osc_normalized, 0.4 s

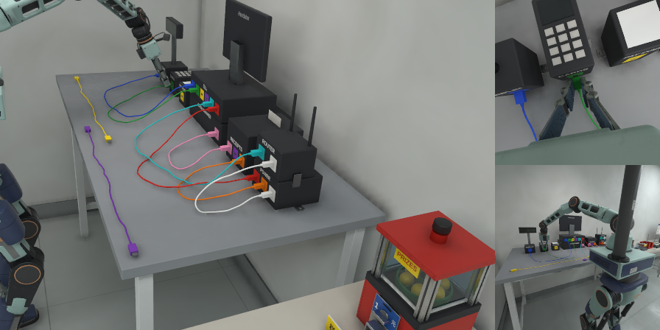R 691 346 910, 42 -3 -91, -2 -100 2, 17. Base. Camera 163 -1550 1547, 40 80 -46, 91 -41 8

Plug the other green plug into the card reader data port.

[0.022, 0.000, 0.004, -0.006, -0.025, 0.000, 1.00, 0.000, 0.000, 0.000]
